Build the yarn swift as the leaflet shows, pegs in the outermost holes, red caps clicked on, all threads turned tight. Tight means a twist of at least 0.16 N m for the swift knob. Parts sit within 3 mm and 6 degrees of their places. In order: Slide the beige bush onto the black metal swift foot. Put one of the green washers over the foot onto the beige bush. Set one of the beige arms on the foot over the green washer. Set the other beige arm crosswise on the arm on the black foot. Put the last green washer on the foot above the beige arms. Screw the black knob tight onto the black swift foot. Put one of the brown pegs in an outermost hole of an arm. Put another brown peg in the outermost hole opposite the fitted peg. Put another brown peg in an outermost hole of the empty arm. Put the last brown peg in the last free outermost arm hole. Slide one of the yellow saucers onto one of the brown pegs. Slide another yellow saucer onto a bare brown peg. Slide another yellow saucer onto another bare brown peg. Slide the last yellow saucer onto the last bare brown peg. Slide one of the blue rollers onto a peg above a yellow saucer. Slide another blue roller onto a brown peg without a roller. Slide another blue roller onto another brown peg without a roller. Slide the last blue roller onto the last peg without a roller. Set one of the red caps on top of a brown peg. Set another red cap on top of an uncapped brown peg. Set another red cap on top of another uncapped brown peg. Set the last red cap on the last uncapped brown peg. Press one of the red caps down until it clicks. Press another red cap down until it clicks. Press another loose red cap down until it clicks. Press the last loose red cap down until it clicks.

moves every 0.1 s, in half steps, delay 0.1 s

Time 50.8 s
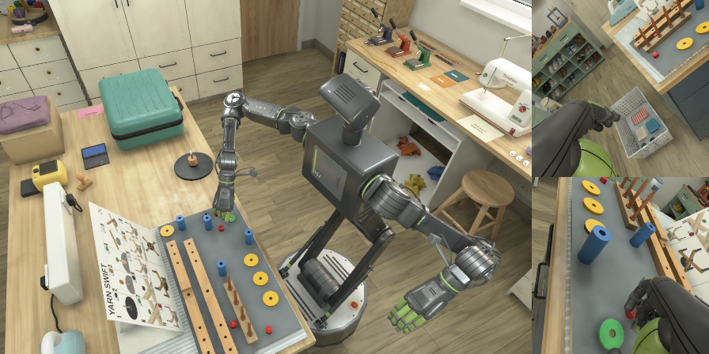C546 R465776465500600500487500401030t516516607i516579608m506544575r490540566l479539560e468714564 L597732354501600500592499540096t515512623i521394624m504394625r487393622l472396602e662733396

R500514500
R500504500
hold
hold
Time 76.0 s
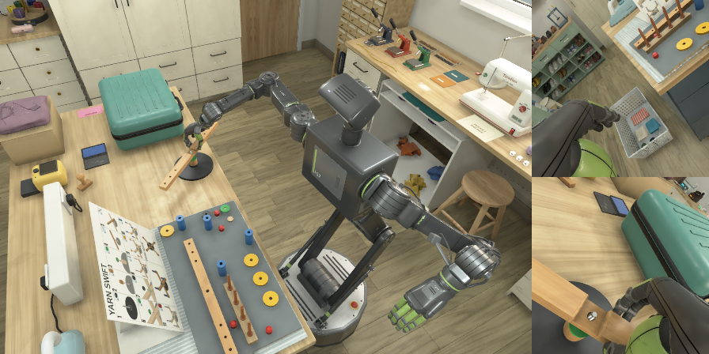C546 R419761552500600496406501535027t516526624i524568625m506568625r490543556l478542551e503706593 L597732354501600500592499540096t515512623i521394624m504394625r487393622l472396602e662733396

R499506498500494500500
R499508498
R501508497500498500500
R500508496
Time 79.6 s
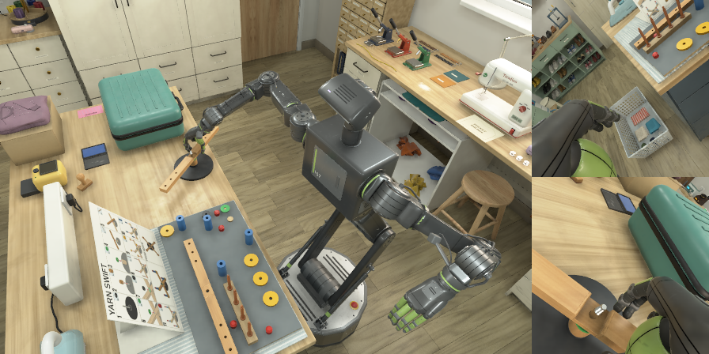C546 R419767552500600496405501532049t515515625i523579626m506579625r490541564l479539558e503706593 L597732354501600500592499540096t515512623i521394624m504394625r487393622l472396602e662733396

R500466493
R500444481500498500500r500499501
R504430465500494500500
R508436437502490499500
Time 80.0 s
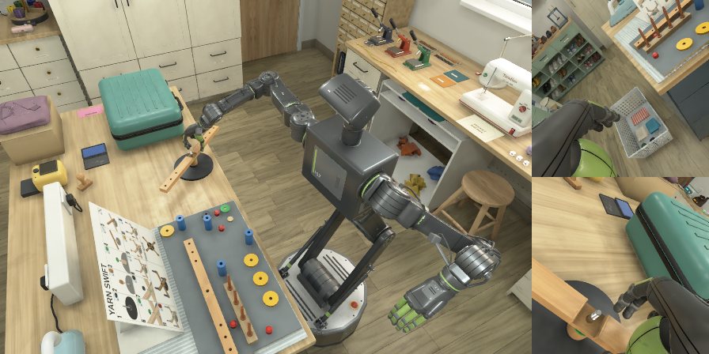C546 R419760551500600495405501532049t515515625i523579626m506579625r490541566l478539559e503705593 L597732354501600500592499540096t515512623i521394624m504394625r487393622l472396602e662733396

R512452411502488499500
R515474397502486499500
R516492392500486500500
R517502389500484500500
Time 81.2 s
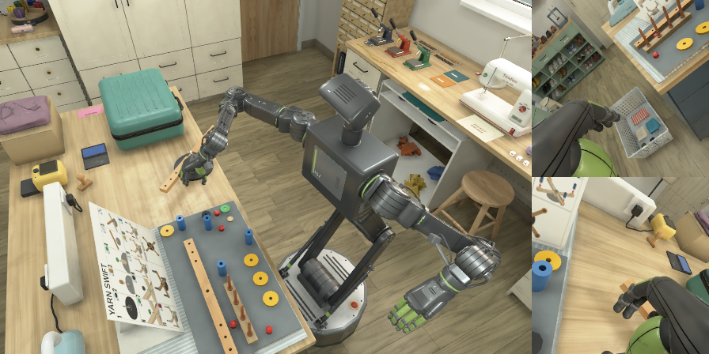C546 R431751482501600498400501499049t515515625i523579626m506579625r490540566l478539560e465707558 L597732354501600500592499540096t515512623i521394624m504394625r487393622l472396602e662733396

R519504393500486500500
R519504393500484500500e465496404
R517504394500484500500
R517504394500484500500
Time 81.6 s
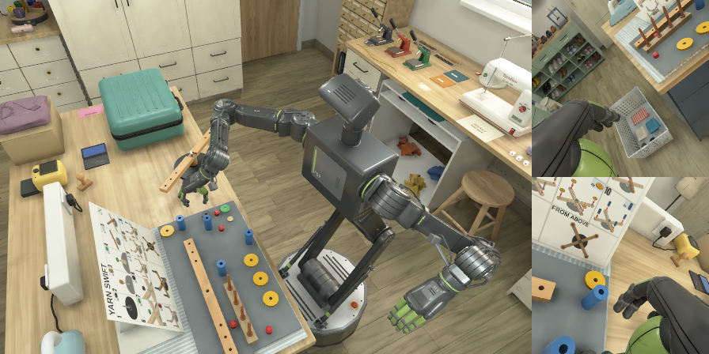C546 R435752458501600499401501487049t515515625i523579626m506579625r490540566l478539560e457708537 L597732354501600500592499540096t515512623i521394624m504394625r487393622l472396602e662733396

R520506394498484501500
R518510395498486501500
R518514395500486500500
R518516395501484502500e506504403
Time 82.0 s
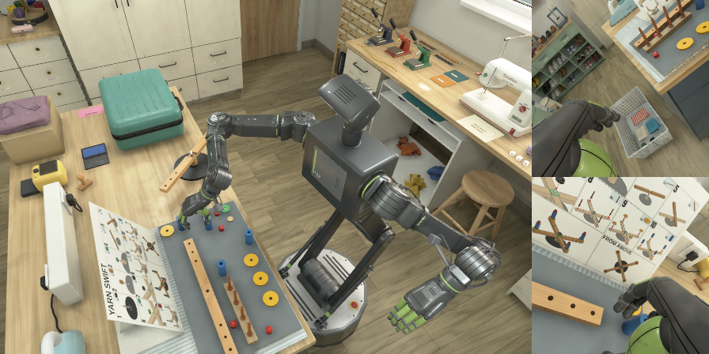C546 R439754438501600499403501477049t515515625i523579626m506579625r490540566l478539560e455709521 L597732354501600500592499540096t515512623i521394624m504394625r487393622l472396602e662733396

R519516397499484503500e513502406
R518516398498486501500e519506411
R516518399498486501500e525506410
R517528408498486501500
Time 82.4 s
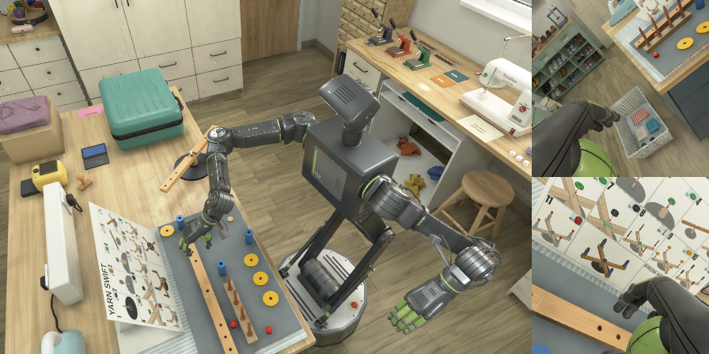C546 R443758411501600500406501465049t515515625i523579626m506579625r490540566l478539560e459711495 L597732354501600500592499540096t515512623i521394624m504394625r487393622l472396602e662733396

R515532421498488501500
R511534444498492501500
R505532469498494501500
R501518490
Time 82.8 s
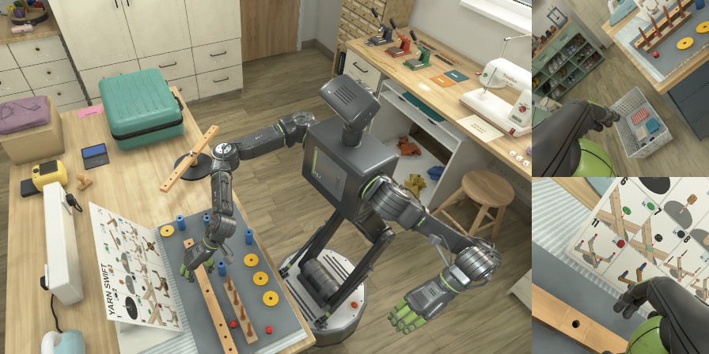C546 R446764396500600500409500458049t515515625i523579626m506579625r490540566l478539560e464714484 L597732354501600500592499540096t515512623i521394624m504394625r487393622l472396602e662733396

R500504500
hold
hold
hold
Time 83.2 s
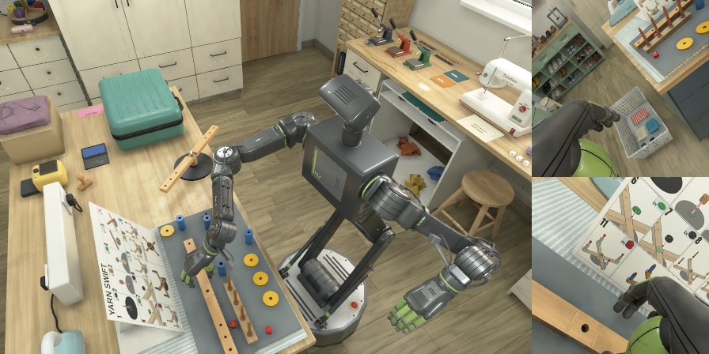C546 R446767394500600500410500457049t515515625i523579626m506579625r490540566l478539560e465715483 L597732354501600500592499540096t515512623i521394624m504394625r487393622l472396602e662733396

hold
R500498504
R501496509
hold
hold
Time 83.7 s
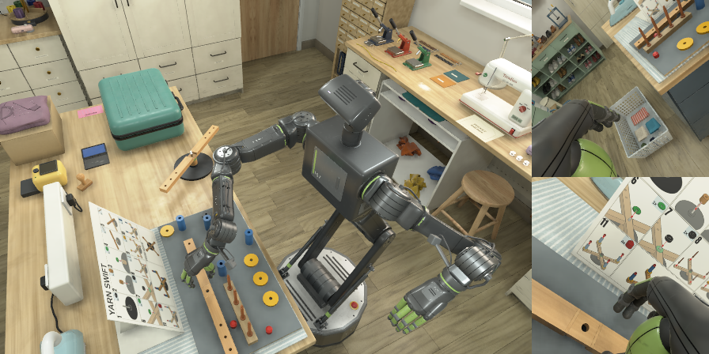C546 R446767394500600500410500457049t515515625i523579626m506579625r490540566l478539560e465715483 L597732354501600500592499540096t515512623i521394624m504394625r487393622l472396602e662733396

hold
R504508507t500501500
R506520510500498500500i500499500m500499500
R506528510
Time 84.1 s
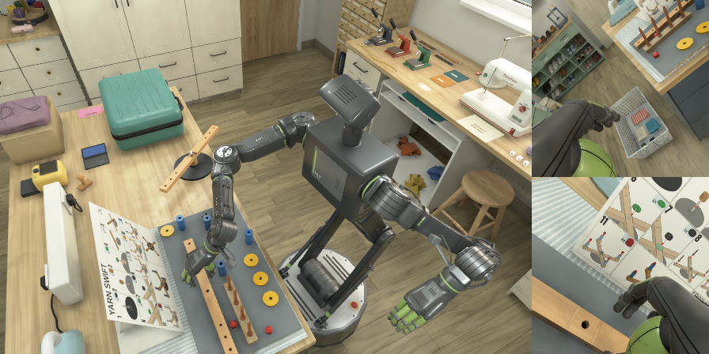C546 R447768395500600500410500457049t515515625i523579626m506579625r490540566l478539560e464716484 L597732354501600500592499540096t515512623i521394624m504394625r487393622l472396602e662733396

R501530506
R499524503
R501516502
R502508503
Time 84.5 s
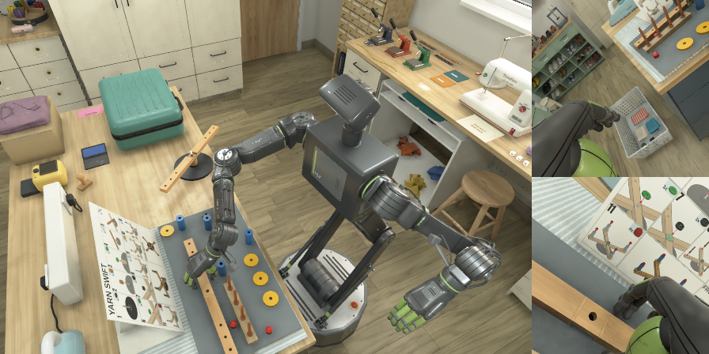C546 R447774396500600500410500456047t515516625i523578626m506578625r490540566l478539560e465719485 L597732354501600500592499540096t515512623i521394624m504394625r487393622l472396602e662733396

hold
hold
hold
Rt500512500i500488500m500488500
R499498503
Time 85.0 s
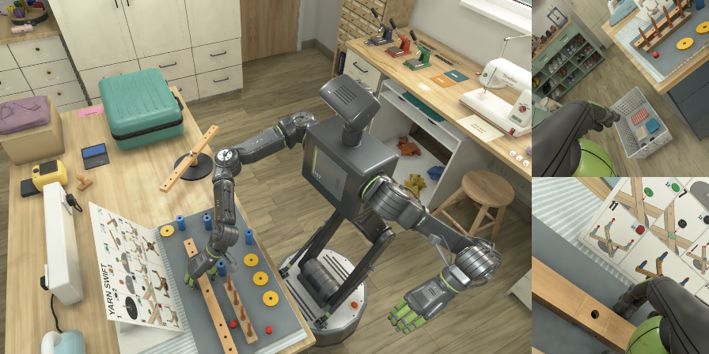C546 R447775396500600500410500456047t515516625i523578626m506577625r490540566l478539560e465720485 L597732354501600500592499540096t515512623i521394624m504394625r487393622l472396602e662733396

Rt500512500i500487500m500487500
Rt500501499i500495499m500499499
Rt501519494i499491497m500492496r500500499l501501499
Rt504538485i498483494m500485492r500500497l501500497
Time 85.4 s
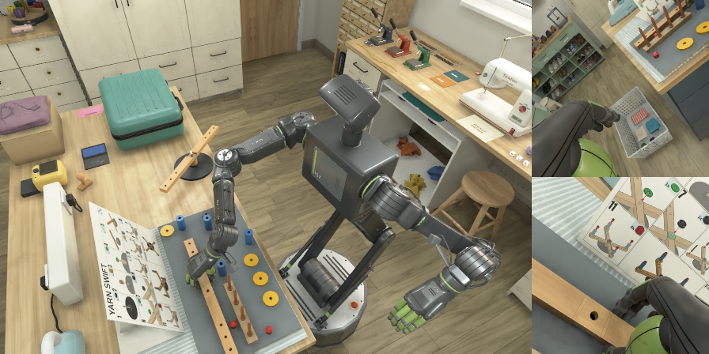C546 R447775396500600500410500456030t515523625i524567626m506568625r490540566l479539559e465720485 L597732354501600500592499540096t515512623i521394624m504394625r487393622l472396602e662733396

R501498502t506548476i497477491m499479490l501500497
R501494502t505546477r500500497l501500497
R501482502t506546477i496475491m499477490r500500497l501501497
R500462504t506546477i496475490e496476500
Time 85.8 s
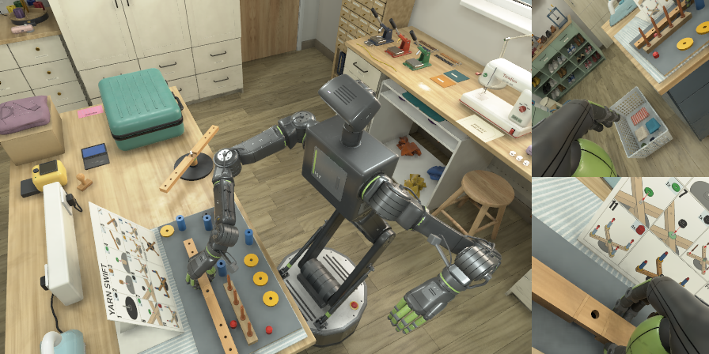C546 R447775396500600500410500456027t515525624i524568626m506568625r490540562l479539556e465720485 L597732354501600500592499540096t515512623i521394624m504394625r487393622l472396602e662733396

R497438511r500500497l500500498e491462508
R496418524i498474490r500501497l500500498
R490412548
R482418571
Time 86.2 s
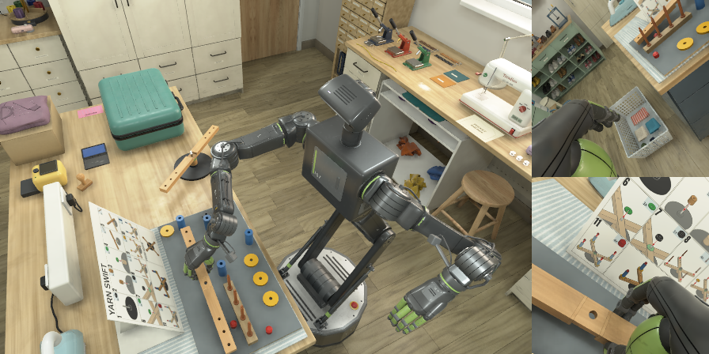C546 R447761399500600500410500456027t515525624i523568626m508568625r490540559l479540553e463713487 L597732354501600500592499540096t515512623i521394624m504394625r487393622l472396602e662733396

R477428586m497476489r500501498l500501499
R476434592e477466582 Le500502500
R475440594e482468590
R476446596m501477490r500501499l500501499e488476592
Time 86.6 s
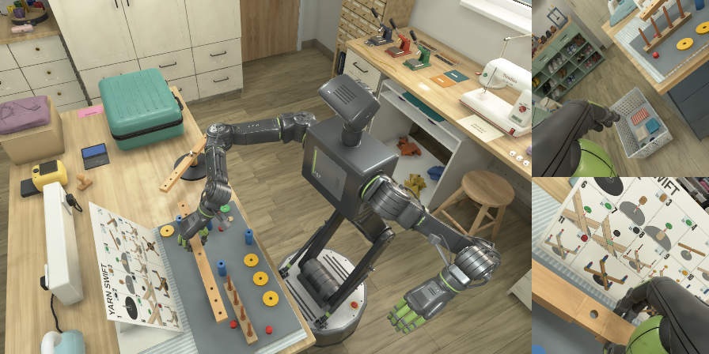C546 R441745420500600500410500456027t516525624i522568626m504567625r490541557l478541552e456704509 L597732354501600500592499540096t515512623i521394624m504394625r487393622l472396602e662734396

R475464602e494486597
R474478607
R471494611
R473496610
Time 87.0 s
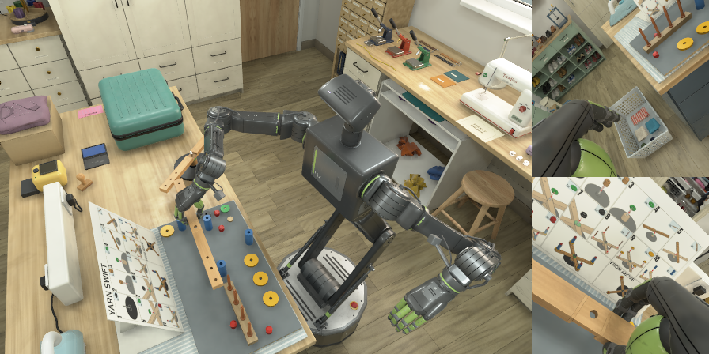C546 R436740440500600500410500456027t516525624i523568626m506567625r490542556l478542551e455703525 L597732354501600500592499540096t515512623i521394624m504394625r487393622l472396602e662734396

R473500610
R473502610500498500500
R473504610500496500500
R473502610500492500500e547498598
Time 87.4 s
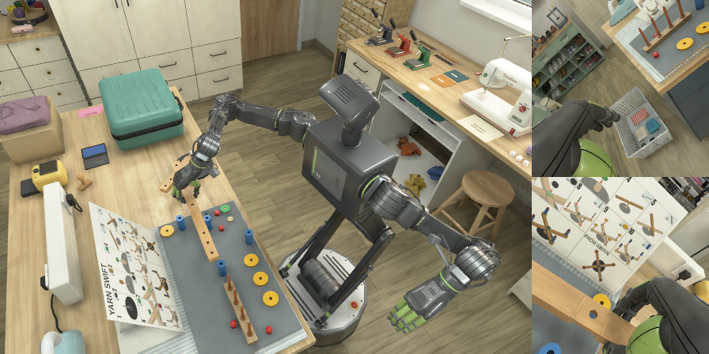C546 R429741467500600500411500455027t516525624i523568626m506567625r490542556l478542551e462706554 L597732354501600500592499540096t515512623i521394624m504394625r487393622l472396602e662734396

R475502609501482497500
R472500608499474498500
R472502608500472500500
R474502607500470500500
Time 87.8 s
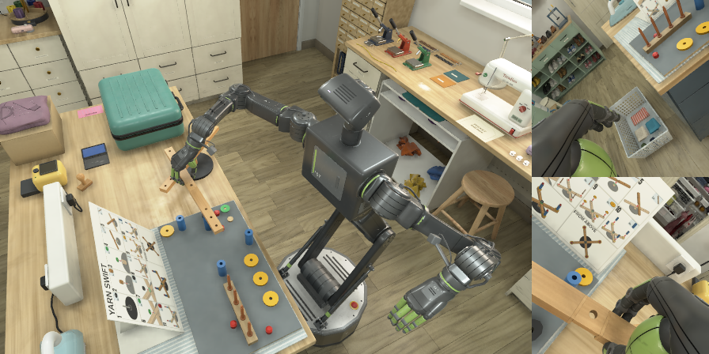C546 R423742487500600500418500443027t516525624i523568626m507567625r490542556l478542551e472706569 L597732354501600500592499540096t515512623i521394624m504394625r487393622l472396602e662733396

R474502607500470500500
R472502608500470500500
R474502607500470500500
R474502607500468500500
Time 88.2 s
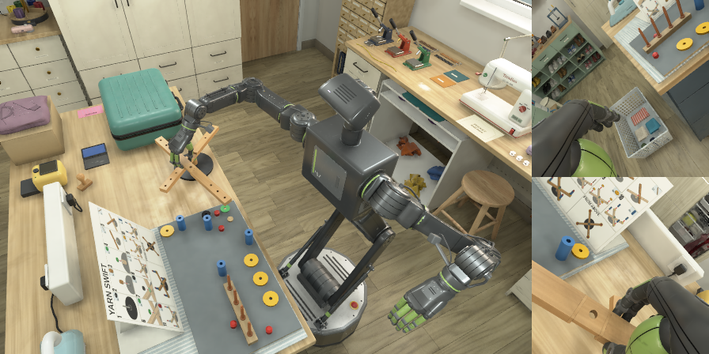C546 R417743511500600500433500426027t516525624i523568626m507567625r490542556l478542551e484706582 L597732354501600500592499540096t515512623i521394624m504394625r487393622l472396602e662733396

R474502607500468500500t504546477m499477489r499501500
R474502604500470500500
R475506597500470500500
R477508589502472499500
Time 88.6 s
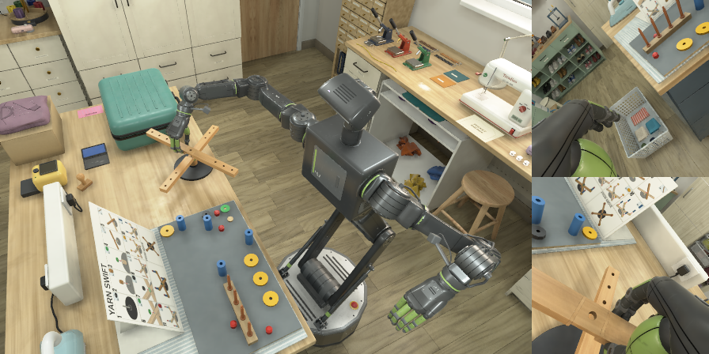C546 R410744537500600499454499411027t514525624i524567626m509568625r490543556l478542551e489706585 L597732354501600500592499540096t515512623i521394624m504394625r487393622l472396602e662733396

R483516564502480499500
R490520537500488500500t507546477i497476491
R496514516
hold
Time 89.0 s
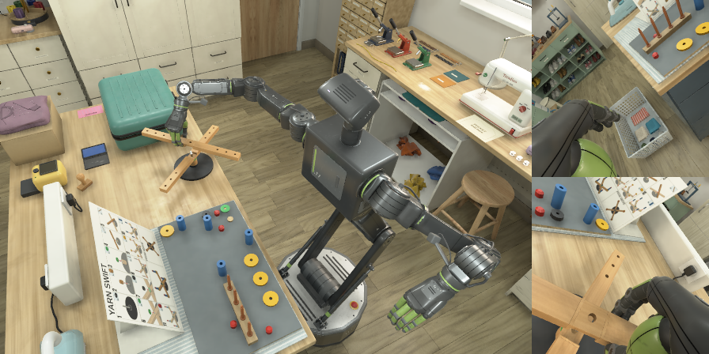C546 R408748547500600499463499407027t513525624i524567626m509568625r490543556l478542551e487706584 L597732354501600500592499540096t515512623i521394624m504394625r487393622l472396602e662733396

hold
Rt508546477i496477491m496475488
hold
hold
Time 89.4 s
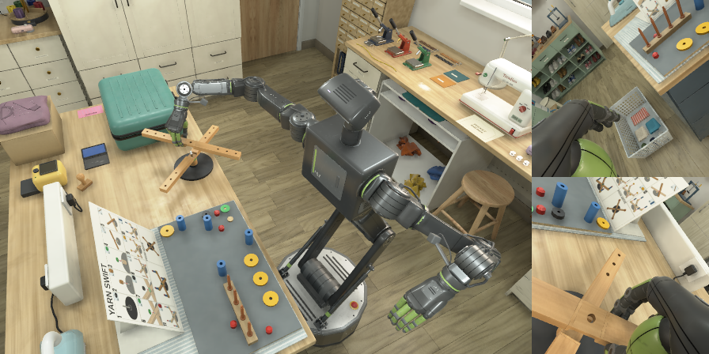C546 R408748548500600500463500407027t514525624i525566626m512568625r490543556l478542551e487706584 L597732354501600500592499540096t515512623i521394624m504394625r487393622l472396602e662733396

R501498497t509546476
R501498495m492474487
hold
R501496497t510547476
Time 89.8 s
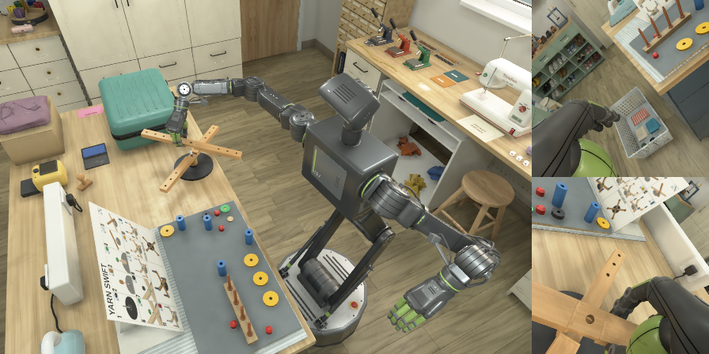C546 R408749547500600500463500407027t514525624i526566625m513568625r490543556l478542551e487706584 L597732354501600500592499540096t515512623i521394624m504394625r487393622l472396602e662733396

hold
hold
R496506498500506496500
R495516499498512489500
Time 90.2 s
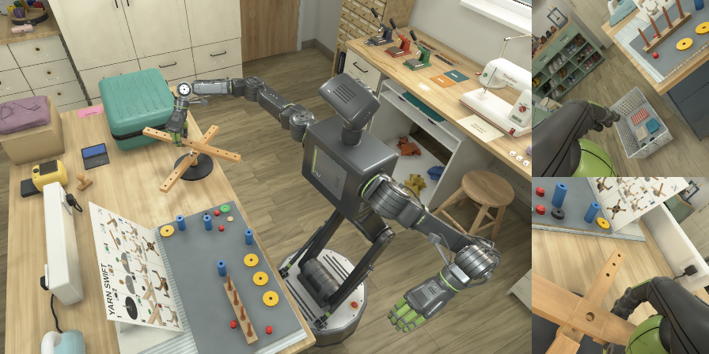C546 R407749547501600500461500408027t517524624i525566625m512567625r490543556l478542551e486706584 L597732354501600500592499540096t515512623i521394624m504394625r487393622l472396602e662733396

R495524499497518488500t509547476
R493526500497518488500
R496526500498514489500
R499520498
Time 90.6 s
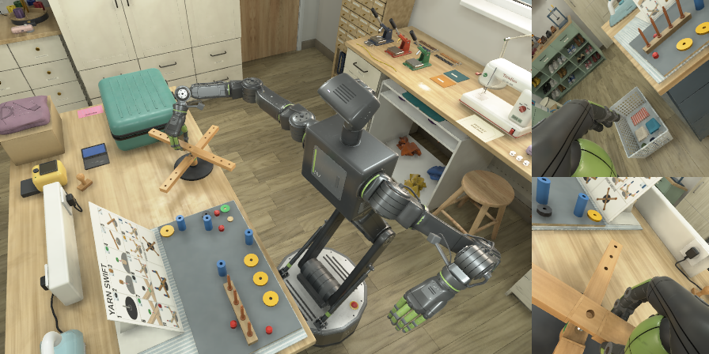C546 R406755547509600497452502413027t521524625i525566625m511566624r490543556l478542551e485707583 L597732354501600500592499540096t515512623i521394624m504394625r487393622l472396602e662733396

R501510497499504498500t503548476m494477489
hold
R502496499500500500500
Rt501548476m495479490
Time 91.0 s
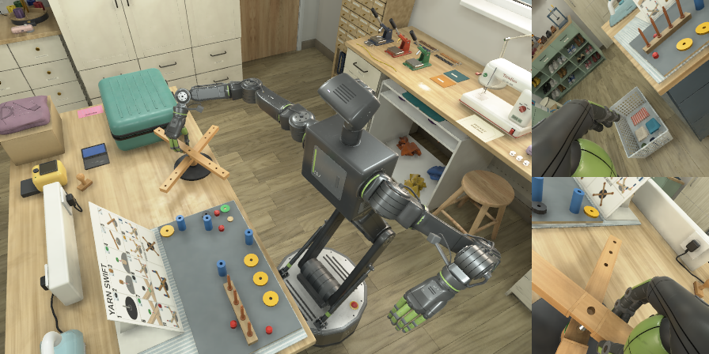C546 R406757547511599496449502414027t523524625i525567625m509565624r490543556l478542551e485707582 L597732354501600500592499540096t515512623i521394624m504394625r487393622l472396602e662733396

hold
Rt500548475m498481491
Rm502485494
hold
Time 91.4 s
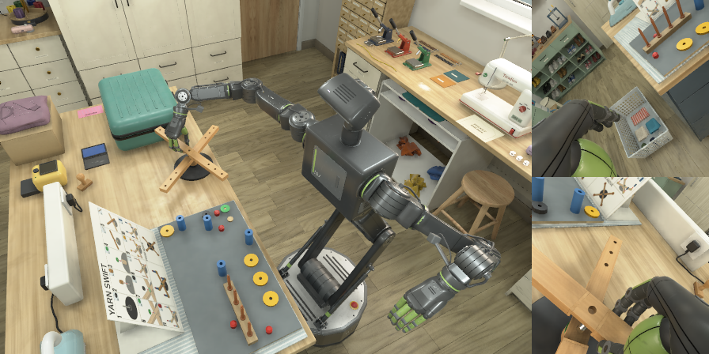C546 R406757547510599497449502414026t523524624i524567626m504564624r490543556l478542551e485707582 L597732354501600500592499540096t515512623i521394624m504394625r487393622l472396602e662733396

Rt498547476m501483492
R499496498500498500500
Rt498546477m501481491
R501498497499494498500m500479490
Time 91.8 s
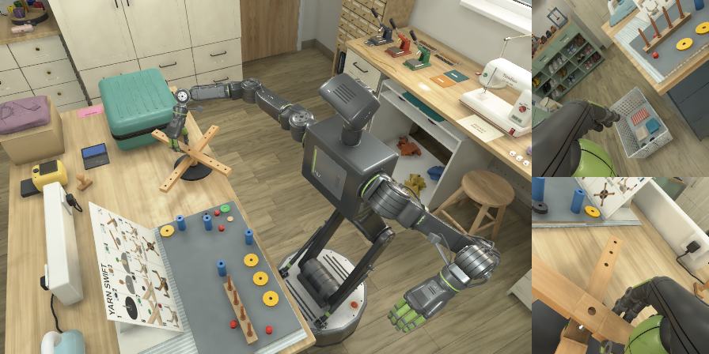C546 R406757547510599497450502413027t520525624i525568626m505567625r490543556l478542551e484707582 L597732354501600500592499540096t515512623i521394624m504394625r487393622l472396602e662733396

R502498499497492499500
R499498498497490499500
R499496498499488498500
R499496498499486498500
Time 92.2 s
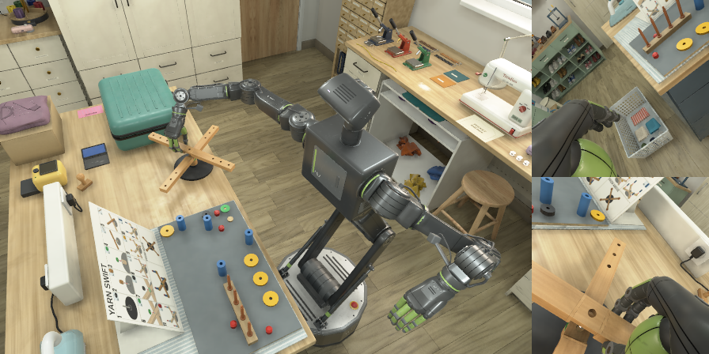C546 R406757547511599496456501410027t518526624i525568626m504567625r490543556l478542551e483707581 L597732354501600500592499540096t515512623i521394624m504394625r487393622l472396602e662733396

R499498498499484498500
R499498498499484498500t501545477
R501496497497484499500
R501496497497486499500
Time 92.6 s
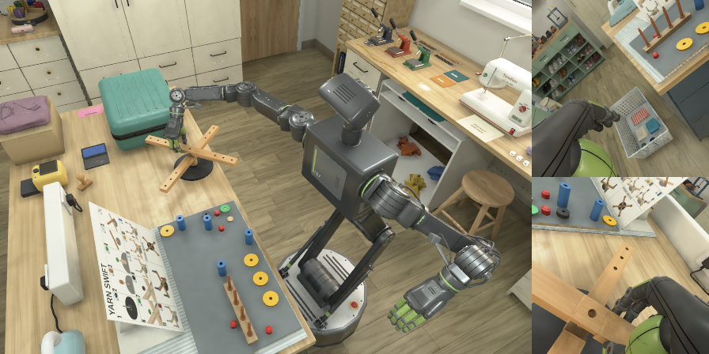C546 R406757547512599496468501405027t517526624i525568626m504568626r490543556l478542551e479708577 L597732354501600500592499540096t515512623i521394624m504394625r487393622l472396602e662733396

R501498497499488498500
R500498500500488500500
R500498500500490500500
Re490492492
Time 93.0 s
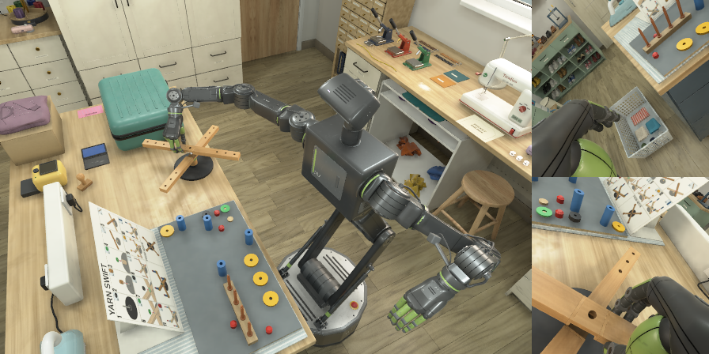C546 R406757547512599497476500403027t516526624i525568626m504568626r490543556l478542551e476709575 L597732354501600500592499540096t515512623i521394624m504394625r487393622l472396602e662733396

R501496497501496497500t502545478m502476489
hold
R501498497500500500500
hold
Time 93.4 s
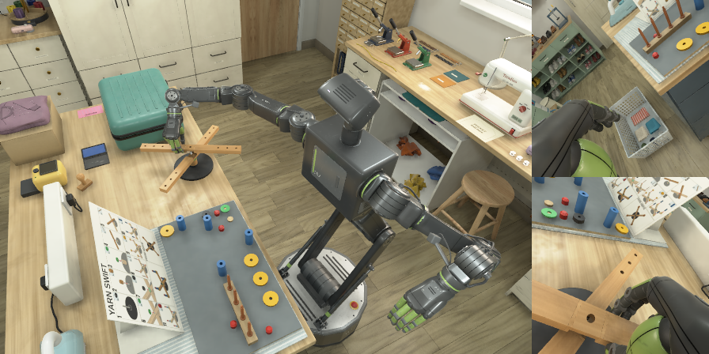C546 R405757547513599497478500402027t510526624i525566625m509570626r490543556l478542551e475709573 L597732354501600500592499540096t515512623i521394624m504394625r487393622l472396602e662733396

Rt509544478m496473487
Rt513544478
R502496499
Rt518542480i496481492m492473487
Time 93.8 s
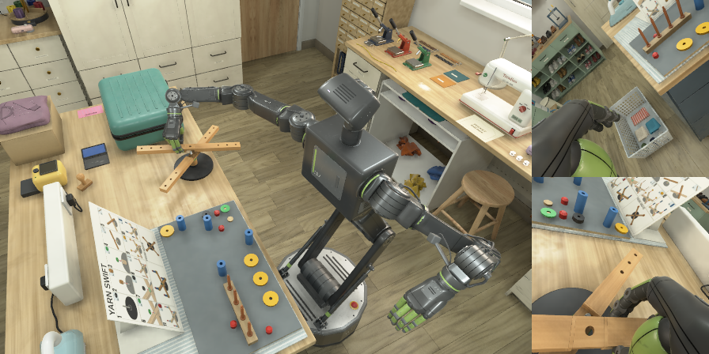C546 R406757547513599497478500402025t505527623i525564625m513569625r490543556l478542551e475709573 L597732354501600500592499540096t515512623i521394624m504394625r487393622l472396602e662733396

R502494499t518540482i496483493m492474488
R502490499500502500500t518538484i496484494
R503488501500506500500t517537484m493476489
R503488501500508500500t512537485m496479491
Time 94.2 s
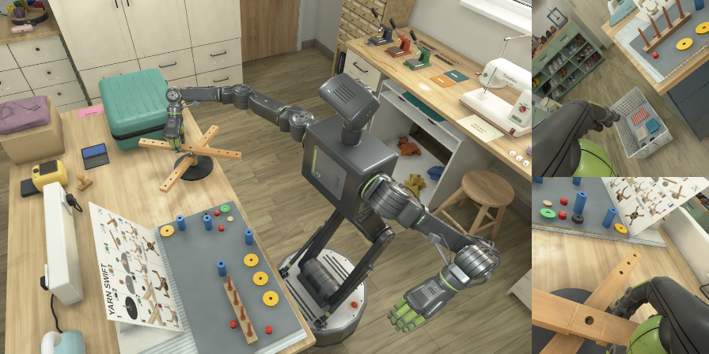C546 R406756547513599497477500403027t516525624i524567625m508568625r490543556l478542551e476709574 L597732354501600500592499540096t515512623i521394624m504394625r487393622l472396602e662733396

R504490500501510502500t504537486m498483493
R504490500501510502500t498536486m499487495
R504492500500510500500
R504494500500510500500t496535486i498482494m499488495
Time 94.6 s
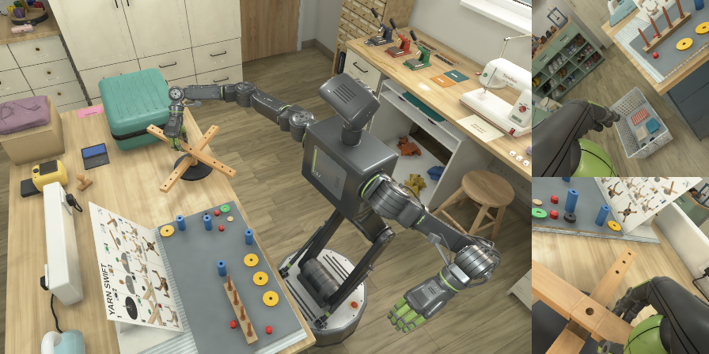C546 R406755547512599496469500405027t522524625i524567625m505565625r490543556l478542551e479708577 L597732354501600500592499540096t515512623i521394624m504394625r487393622l472396602e662733396

R504496500500510500500
R504498500500508500500t497535487m500488495
R504498500500506500500
hold
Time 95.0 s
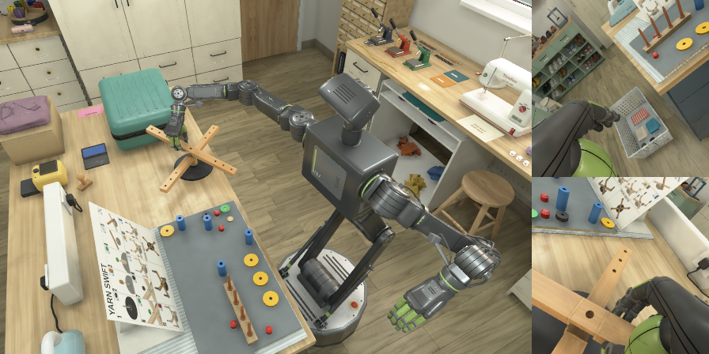C546 R407755547511599496463500407028t518524625i524567625m505567625r490543556l478542551e482708580 L597732354501600500592499540096t515512623i521394624m504394625r487393622l472396602e662733396

hold
hold
hold
R499498498498500497500
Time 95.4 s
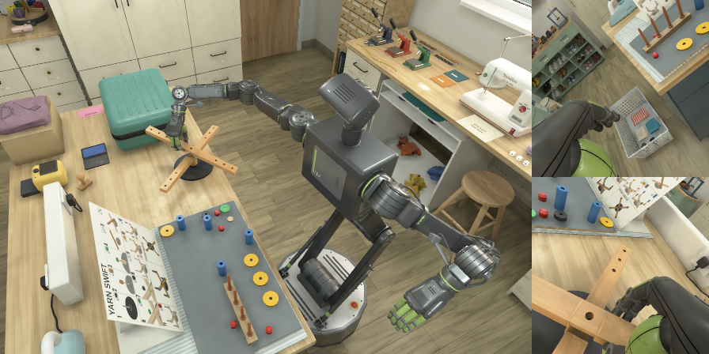C546 R407755547511599496463500407028t517524625i524567625m505567625r490543556l478542551e482707580 L597732354501600500592499540096t515512623i521394624m504394625r487393622l472396602e662733396

R499498498499500494500
R497500499498500492500t500535486i498483494m500485494
R496502498495500489500
R496504498493498485500
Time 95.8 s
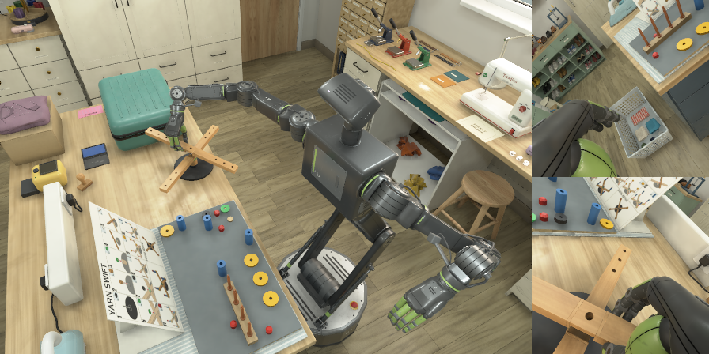C546 R407755547516599494462500407028t517524624i524567625m506567625r490543556l478542551e480708578 L597732354501600500592499540096t515512623i521394624m504394625r487393622l472396602e662733396

R497504499493498485500t501534487
R497502499493498485500e469498468
R497502499494498487500
R496498498495498491500
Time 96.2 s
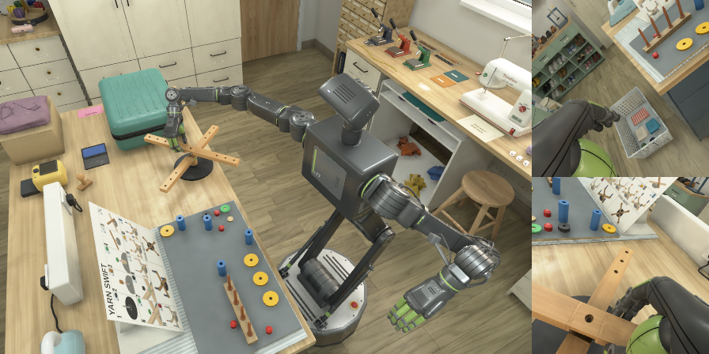C546 R406757547526596489464500407028t515525624i524567625m506568625r490543556l478542551e474709572 L597732354501600500592499540096t515512623i521394624m504394625r487393622l472396602e662733396

R501500497497500495500
hold
hold
hold
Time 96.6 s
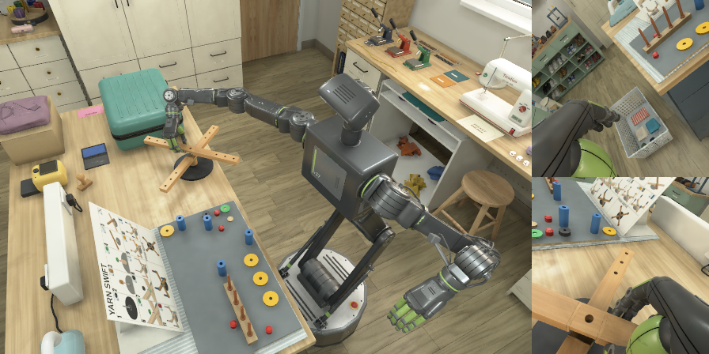C546 R406757547529595487464499407028t514525624i524567625m506568625r490543556l478542551e471709568 L597732354501600500592499540096t515512623i521394624m504394625r487393622l472396602e662733396

hold
hold
R502498499501504497500
R502502499501508497500t504534488
R502506499
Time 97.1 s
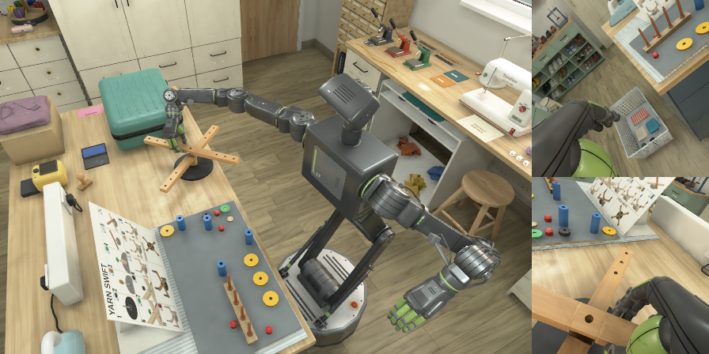C546 R406757547530595487462499407028t514525624i524567625m506568625r490543556l478542551e471709569 L597732354501600500592499540096t515512623i521394624m504394625r487393622l472396602e662733396

R503506501
R502506499500502500500
R500508500
R500508500
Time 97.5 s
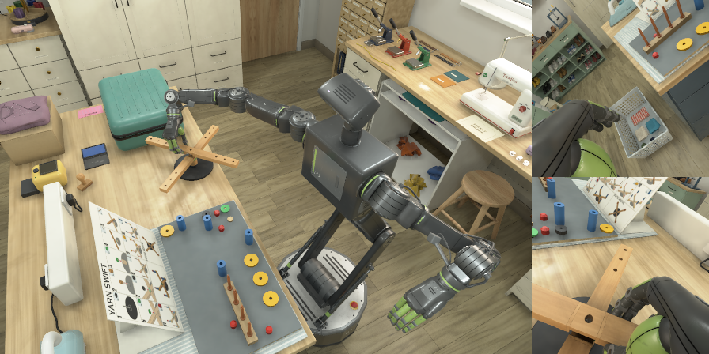C546 R406759547530594487460500408028t515524625i524567625m506568625r490543556l478542551e472710569 L597732354501600500592499540096t515512623i521394624m504394625r487393622l472396602e662733396

R502508499
R502506499t504535487
R502506499
R502508499
